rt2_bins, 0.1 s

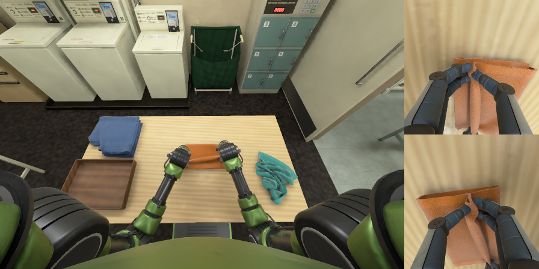R 466 -123 838, 0 0 -100, -100 6 0, 0, tips 0 -8 145, 12 9 146, -12 8 147. L 437 100 837, 0 0 -100, 100 3 0, 0, tips 0 7 145, 12 -8 146, -12 -7 147. Base. Head 0 57. Camera 118 1 1656, 53 0 -85, 0 -100 0

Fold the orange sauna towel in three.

0 126 128 128 128 128 128 182 128 121 129 128 134 129 128 134 128 126 128 129 128 128 128 186 128 135 128 128 123 128 128 123 128 128 128 128 128 128
